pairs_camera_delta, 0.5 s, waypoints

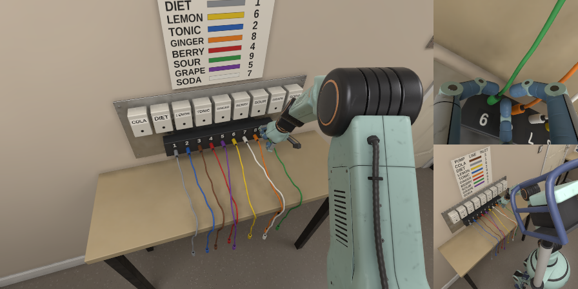R 223 -14 879, -13 35 93, -95 23 -22, 19, tips 0 -20 133, 13 8 131, -15 9 131. Base. Camera 1515, 0 -72 -69

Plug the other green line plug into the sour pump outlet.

position x=+69 y=+26 z=-163 rotation rx=-6.3 ry=+5.5 rz=+15.5 grip=+12 thumb thumb_x=+0 thumb_y=-3 thumb_z=+0 index index_x=+7 index_y=+4 index_z=+1 middle middle_x=-5 middle_y=+3 middle_z=+2 | base forward=+0 left=+0 turn_left=+0.0
